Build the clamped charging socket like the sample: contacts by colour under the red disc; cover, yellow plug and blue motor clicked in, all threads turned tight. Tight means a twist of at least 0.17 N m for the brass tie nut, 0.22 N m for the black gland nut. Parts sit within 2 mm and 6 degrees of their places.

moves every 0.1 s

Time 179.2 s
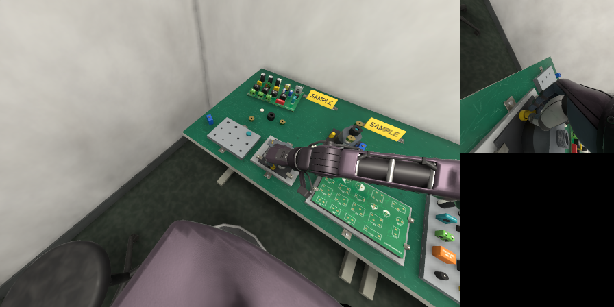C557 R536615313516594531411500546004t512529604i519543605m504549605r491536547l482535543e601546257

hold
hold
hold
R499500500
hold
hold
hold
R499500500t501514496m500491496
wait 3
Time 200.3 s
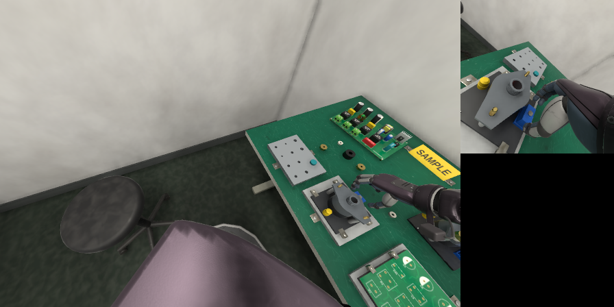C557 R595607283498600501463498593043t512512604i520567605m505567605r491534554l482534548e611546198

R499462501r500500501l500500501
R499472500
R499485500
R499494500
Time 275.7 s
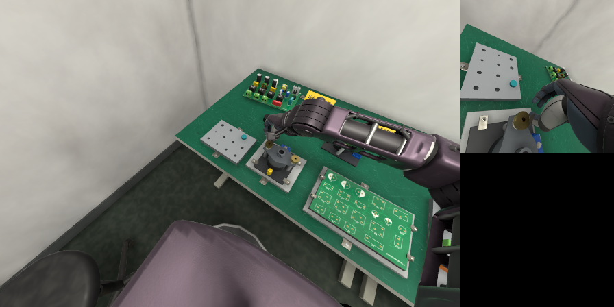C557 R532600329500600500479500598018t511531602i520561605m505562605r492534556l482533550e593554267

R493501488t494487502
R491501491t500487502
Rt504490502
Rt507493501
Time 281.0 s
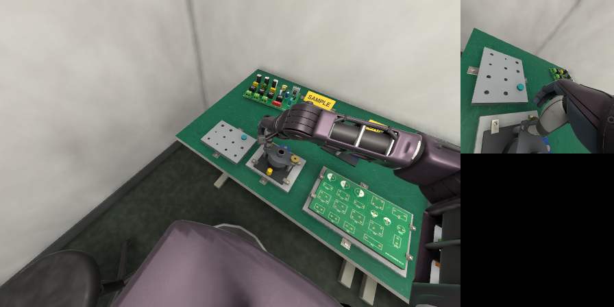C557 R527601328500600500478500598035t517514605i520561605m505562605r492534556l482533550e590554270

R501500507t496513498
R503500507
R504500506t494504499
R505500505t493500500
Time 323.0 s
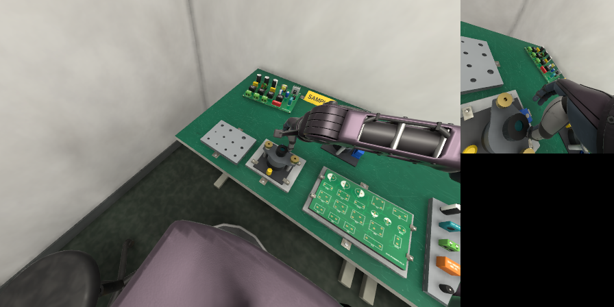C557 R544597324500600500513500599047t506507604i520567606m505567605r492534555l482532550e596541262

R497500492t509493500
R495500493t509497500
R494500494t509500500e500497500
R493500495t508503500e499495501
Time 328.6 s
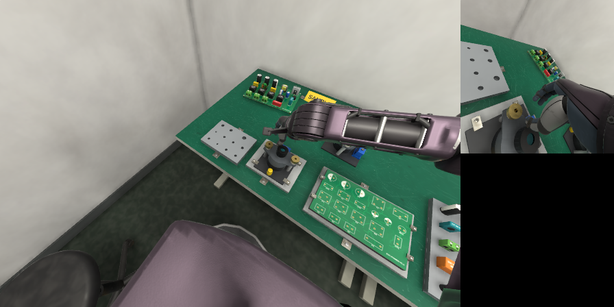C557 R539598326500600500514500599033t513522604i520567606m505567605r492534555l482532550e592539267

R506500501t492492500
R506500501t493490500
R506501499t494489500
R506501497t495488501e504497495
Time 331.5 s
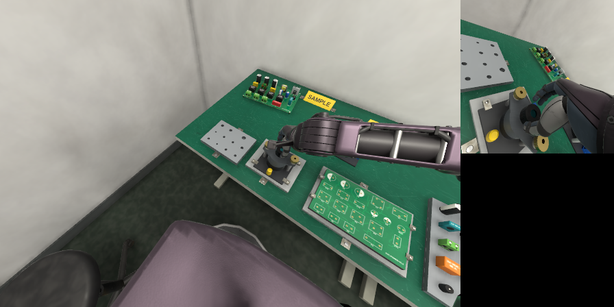C557 R540599317500600500509500600039t513515604i520567606m505567605r492534555l482532550e595537263

R498501499500465500500e513495481
R499500500500461500500t504507499
R500500501500460500500t502505500
R500500501500460500500t499503500
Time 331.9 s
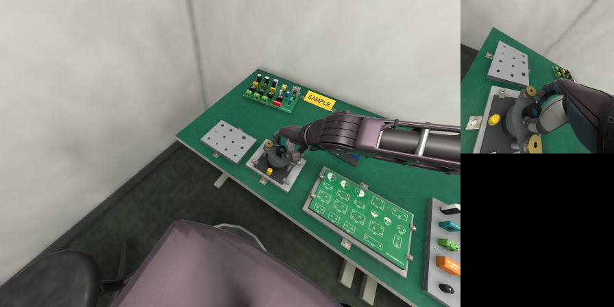C557 R539599316501600499459501591035t519519604i520567606m505567605r492534555l482532550e599534257

R500499502500460500500t497501500
R500499502500461501500t495499500i500501500
R499499503501462501500t493498500
R499500501501461501500t494498500
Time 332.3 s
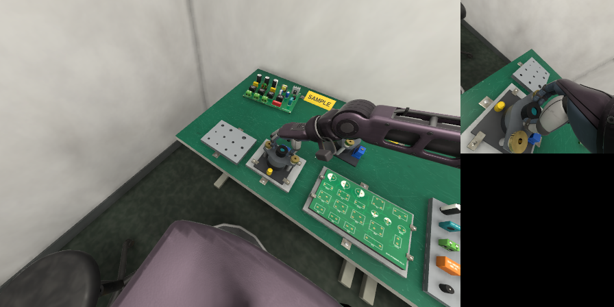C557 R540599317501600500418501557038t516517604i520566605m505567605r492534555l482532550e600537256

R498499500500467501500t494498500
R498499499500481501500t497497500
Rt500497500
R499500499500499500500t502497501
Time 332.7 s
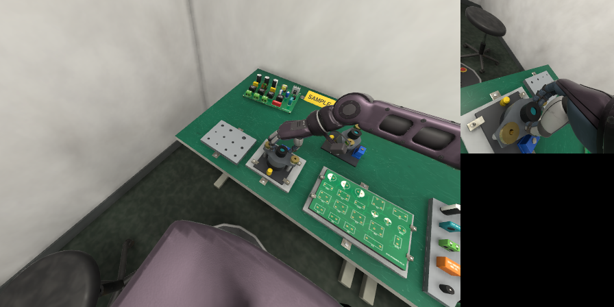C557 R539599317500600500405500530039t511514604i520566605m505565605r492534555l482532550e599544258

hold
Rt501499500m500502501
Rt500506500i500495500m500496501
Rt500505500m500495500
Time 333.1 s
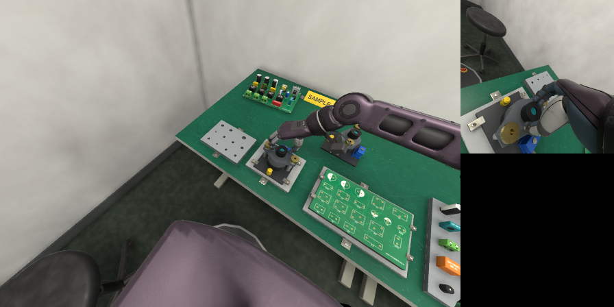C557 R539599317500600500405500530037t513515605i520564606m505564606r492534555l482532550e599544259

Rt500505500i500495500m500494500
Rt500505500i500494500m500494500
Rt500500499i500494500m500495500
Ri500494500m500494500
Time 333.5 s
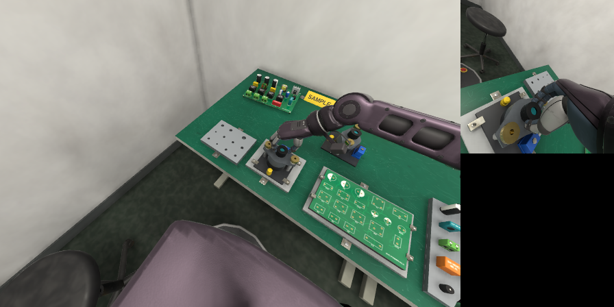C557 R539599317500600500405500530030t513516605i520559606m505558606r492534555l482532550e599544259

Rt501511498i499495499m500496498l500501499
R499500500t502523494i499492497m500492496r500500498l500500498
Rt503531490i498487496m499488494
Ri498487496r500500497l501500498
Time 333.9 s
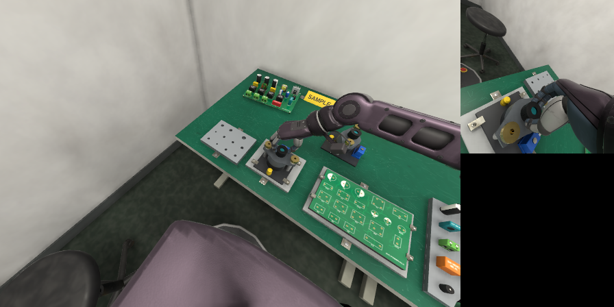C557 R539599317500600500405500530026t513519604i520559605m505557605r492534554l482533549e599544259

Ri498486496m500487495l501500498
Rr500500498
Rr500500498l500500498
hold
Rt502528490r500500498l500500498
R498499500500503500500
R499499500500511499500r500500498l500501498
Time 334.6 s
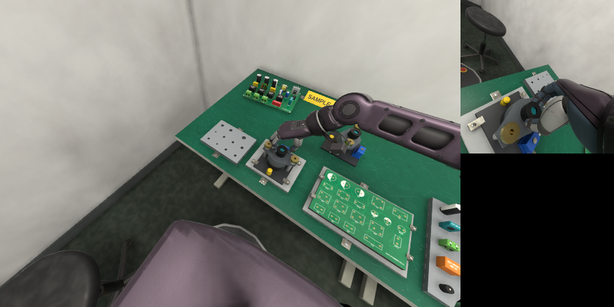C557 R539599317500600500405500531026t513519604i520558605m506557605r492534550l482533545e599544259

R499500500500517499500e503485493
R499500500500519500500
R499500500500519500500
R499500500500519500500r500501499l500501499
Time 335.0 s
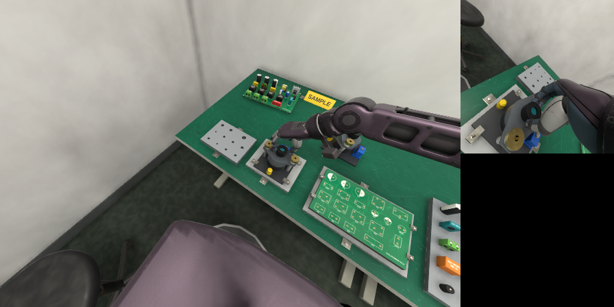C557 R540599317500600500416500554026t512519604i520558605m506557605r492534548l482534544e600538257

R499500500500520500500
R499499501500520500500e495479500
R499499501500519500500
R499500500500519500500t505528490r500501499
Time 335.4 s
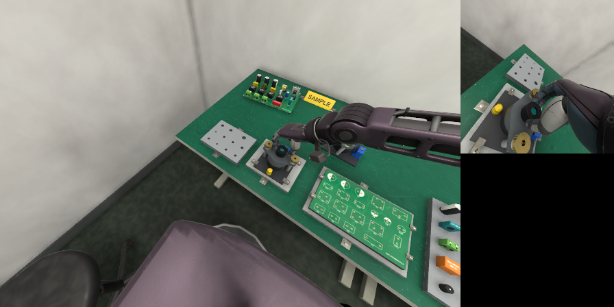C557 R540599317500600500433500574026t512519604i520558605m506557605r492534548l482535543e599530256

R499500500500520500500
R499500500500520500500
R499500500500520500500e499502502
R499500500500519500500
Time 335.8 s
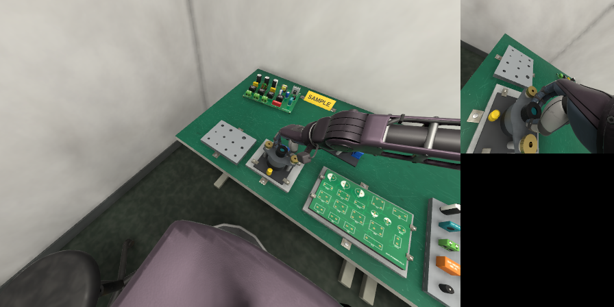C557 R540599317500600500456500590026t512519604i520558605m506557605r492535547l482535543e598530256

R499499500499519500500
R499499501500520500500
R499499501500520500500
R499499501500520500500
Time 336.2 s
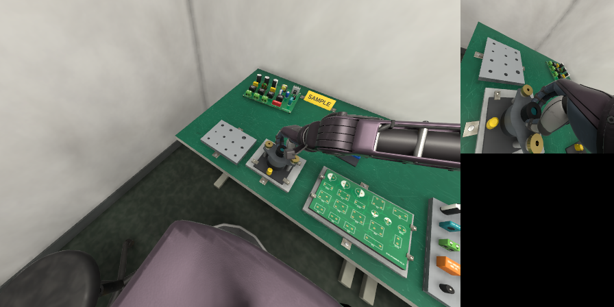C557 R540599317500600500482500598026t512519604i520558605m506557605r492535547l482535543e597532258

R499499500500519500500
R499499500500519500500
R499499500500520499500
R499499500500520499500e489496513
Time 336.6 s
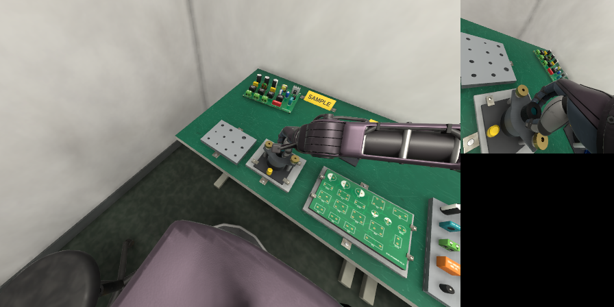C557 R540599316500600500509500600026t512519604i520558605m506557605r492535547l482535543e595533262

R499499500500519500500t506529490i498486496r499501500e485488513
R499499500500519500500e483483513
R499499500500520500500e480482514
R499499500500520500500e479481513
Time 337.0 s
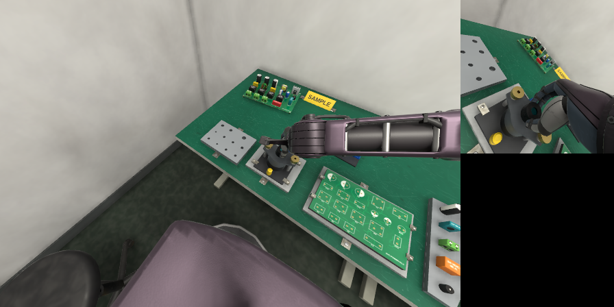C557 R540599316500600500535500594026t511519604i521558605m506557605r491536547l482535543e588528268

R499499500500519500500e478482512
R499499500499520499500t509529490e478484512
R499499500499520499500e477485512
R499499500500520500500e477485510
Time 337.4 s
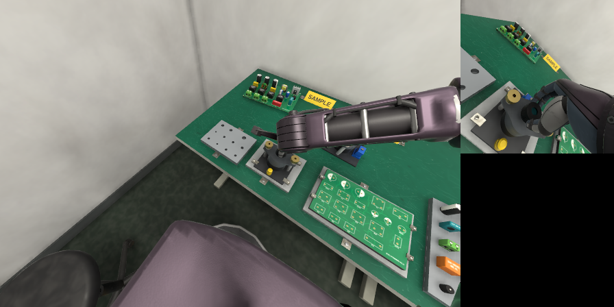C557 R540599316500600499559501580026t510519604i521557605m506557605r491536547l482535543e580521273

R499499500500517500500e479486508
R499499500500512500500t512529490
R499499500500509500500e489494504
R499499500500507500500
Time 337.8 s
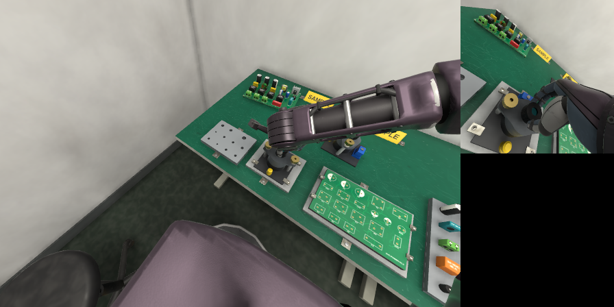C557 R540599316500600500573501568025t508519604i521557605m506557605r491536547l482535543e573517275

R499499500500507499500t514529489i497486495m498486494e490494503
R499499500500507500500
R499499500500507500500t515529489e491495502
R499499500500507500500
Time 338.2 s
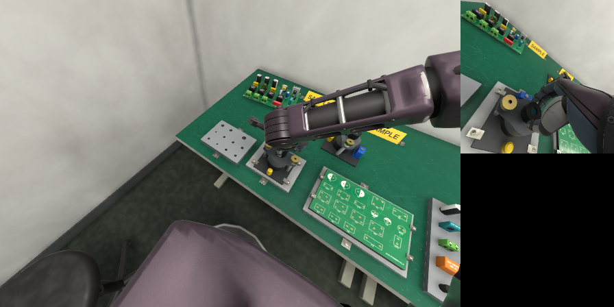C557 R540599316500600500579500561025t508519604i521557605m505557605r491536547l482535543e570516276

R499499500500507500500e490495502
R499499500500507500500t516529489m500487495
R498499500500507500500e490494502
R498499501500508500500
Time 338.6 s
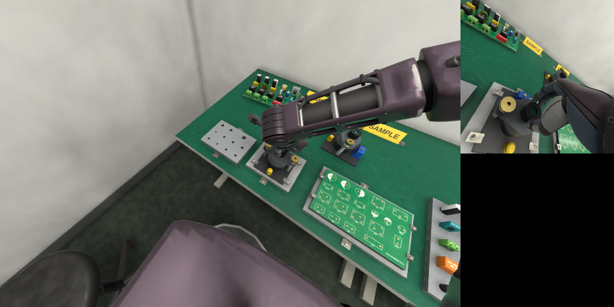C557 R540599316500600500584500554025t509519604i521557605m506557605r491536547l482535543e567514277

R498499501500508500500t517529489
R498499501500507500500
R498499501500507500500e493499502
R498499501500507500500
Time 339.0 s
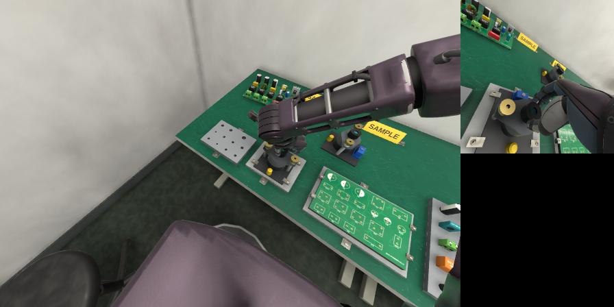C557 R540599316500600500589500547025t509519604i521557605m506557605r491536547l482535543e564513278

R499500500500500500500
R499500500
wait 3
Rt514527491m499488495
Rt507512497i498494498m499494498
Rt500499500i500501500m500501500
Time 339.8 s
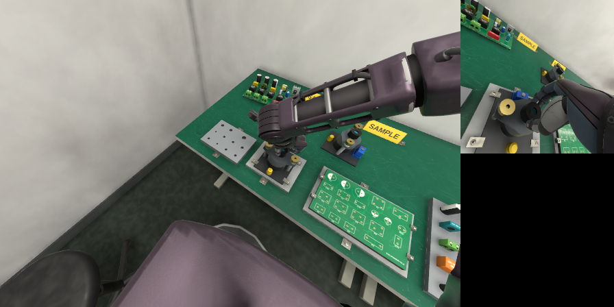C557 R540599316500600500588500547026t510519604i521557605m506557605r491536547l482535543e565513277

Rt500497500i500503500m500503500
Rt501496500i500504500m500504500
Rt503492500i500510500m500509500r500500501l500499502
Rt503494500i500507500m500507500r500498505l500498505
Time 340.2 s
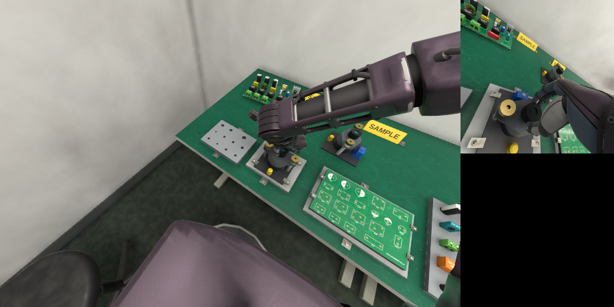C557 R540599316500600500588500547036t510514604i521563605m506562605r491536547l482534543e565513277

Rt502497500i499504500r500499504l500499504
Rt501500500
R499493500t501501500m499500500r501498503l501500501e498493497
R499484500r501498503l501500501e493482493
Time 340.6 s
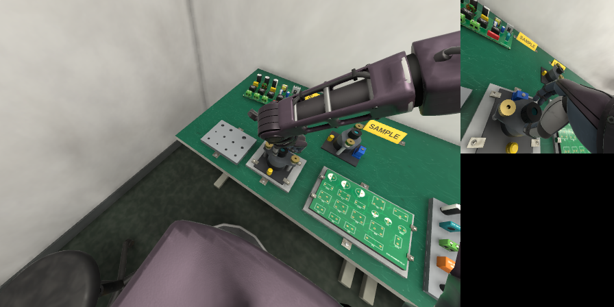C557 R540598316500600500589501546043t512511604i520567605m506567605r491534552l482533547e564512277

R500473498r500499504e489470485
R503463496r500500501l500500501e492464477
R512461491r500501501l500500501e505468471
R523465483l500500501e520475466
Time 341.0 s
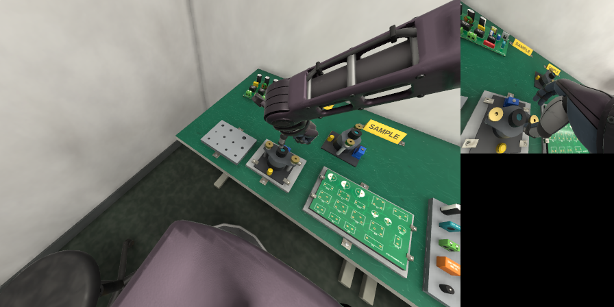C557 R542585315500600500588500547043t512512604i520567605m505567605r492533555l482533548e563500269

R534475476l500500501e529482463
R539483473l500500501
R538488473
R536489474
